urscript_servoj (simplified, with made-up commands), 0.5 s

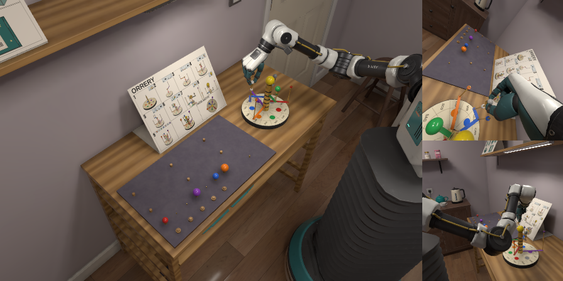R joints 29 54 95 71 -86 -23, 503 -448 1010, 0 0 -100, 86 51 0, 3, tips 15 33 124, 16 58 125, 6 45 63, -10 42 56, -22 42 51. Torso joints 353. Base. Camera 706 677 1902, -2 -67 -75, -100 2 0
servoj([0.5130, 0.9359, 1.6574, 1.2399, -1.5069, -0.3954])
rq_move(247)
set_thumb([0.015, 0.033, 0.124])
set_index([0.016, 0.058, 0.125])
set_middle([0.006, 0.045, 0.063])
set_ring([-0.010, 0.042, 0.056])
set_little([-0.022, 0.042, 0.051])
set_torso([0.353])
set_base([0.000, 0.000, 0.0000])

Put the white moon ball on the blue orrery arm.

servoj([0.5020, 0.9525, 1.6586, 1.2483, -1.4932, -0.3858])
rq_move(255)
set_thumb([0.017, 0.047, 0.119])
set_index([0.018, 0.045, 0.121])
set_ring([-0.011, 0.042, 0.057])
set_little([-0.021, 0.041, 0.051])
set_base([0.000, 0.000, -0.0001])
